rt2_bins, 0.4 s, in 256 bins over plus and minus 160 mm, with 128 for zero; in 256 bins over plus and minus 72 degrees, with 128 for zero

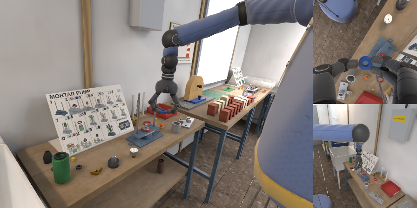R 648 -290 191, 0 1 -100, 87 49 1, 27, tips 0 -26 159, 15 24 160, -15 23 160. Base. Camera 149 401 528, 59 -74 -33, -76 -65 9

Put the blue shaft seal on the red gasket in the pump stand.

0 179 127 132 128 128 129 234 128 128 128 128 128 128 128 128 128 128 128 128
